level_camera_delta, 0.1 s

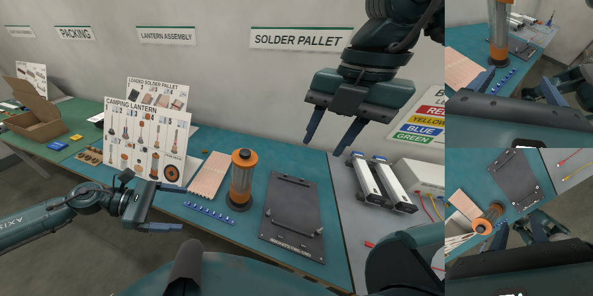R 195 177 226, -1 100 0, 73 1 -68, 44. L -114 379 203, 94 32 7, 7 1 -100, 94. Base. Camera 1279, 0 64 77, 100 0 0

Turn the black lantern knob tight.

R507499496500500499500 L493495496500501500500 B500500500
